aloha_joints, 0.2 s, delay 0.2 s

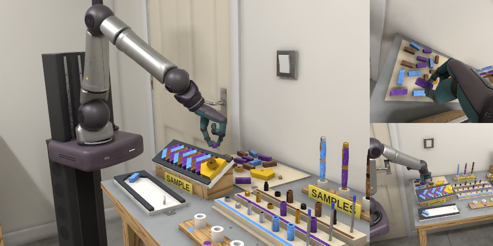R joints 10 18 17 107 37 33 -71, 519 124 953, 0 0 -100, 67 74 0, 2, tips 15 34 124, 16 59 125, 6 44 65, -10 41 57, -22 41 52. Torso joints 609. Base. Camera 1246 -856 1295, -64 74 -22, 76 65 -4
[0.171, 0.316, 0.288, 1.865, 0.650, 0.582, -1.237, 0.03, 0.015, 0.034, 0.124, 0.016, 0.059, 0.125, 0.006, 0.044, 0.065, -0.010, 0.041, 0.057, -0.022, 0.041, 0.052, 0.609, 0.000, 0.000, 0.000]

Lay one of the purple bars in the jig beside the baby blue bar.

[0.056, 0.163, 0.155, 1.955, 0.490, 0.474, -0.779, 0.00, 0.017, 0.046, 0.120, 0.017, 0.048, 0.121, 0.006, 0.045, 0.063, -0.011, 0.043, 0.056, -0.022, 0.042, 0.051, 0.610, 0.000, 0.000, 0.000]
